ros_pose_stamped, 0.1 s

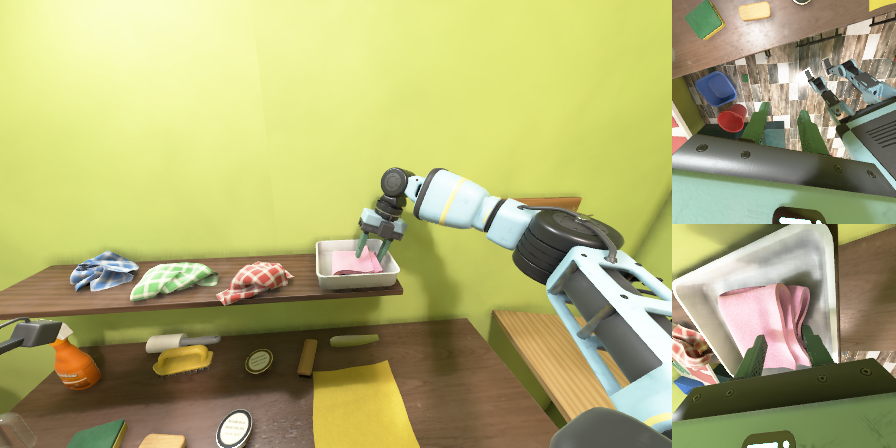R 569 -319 335, 9 30 -95, -30 -90 -31, 50. L 316 238 317, -1 0 -100, -70 -71 0, 41. Base. Head -22 22. Camera 104 -35 646, 86 -35 -38, -37 -93 0
right_pose: {position: {x: 0.5687, y: -0.3192, z: 0.3346}, orientation: {x: -0.975, y: 0.158, z: -0.022, w: 0.155}}
right_gripper: {position: 0.0498}
left_pose: {position: {x: 0.3157, y: 0.2383, z: 0.3172}, orientation: {x: 0.925, y: -0.380, z: -0.004, w: 0.000}}
left_gripper: {position: 0.0405}
base: {forward: 0.0000, left: 0.0000, turn_left: 0.000}
head: {pan: -0.383, tilt: 0.386}

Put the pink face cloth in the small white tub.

right_pose: {position: {x: 0.5666, y: -0.3242, z: 0.3348}, orientation: {x: -0.979, y: 0.158, z: -0.021, w: 0.129}}
base: {forward: 0.0000, left: 0.0001, turn_left: 0.000}
